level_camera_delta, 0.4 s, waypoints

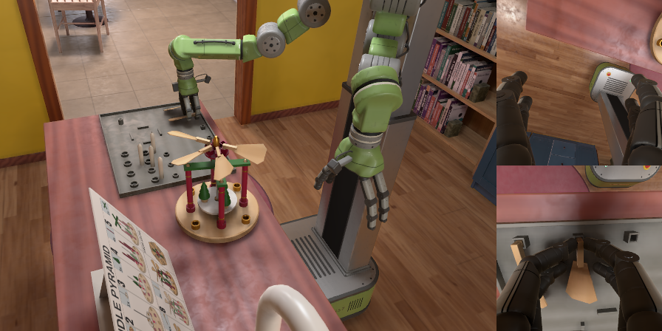R -177 847 1412, 10 99 -4, 38 -8 -92, 3, tips 18 -8 147, 18 11 148, -18 26 147, -18 -26 147. L 239 600 676, 0 100 -1, -61 1 79, 126, tips 18 74 147, 18 -74 147, -18 -74 147, -18 74 147. Base. Camera 879, 3 61 79, 100 -4 0

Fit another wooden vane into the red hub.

R500480499501502500497t499509495i500486494m500500500r500500500 L500500500500500500500 B500500500
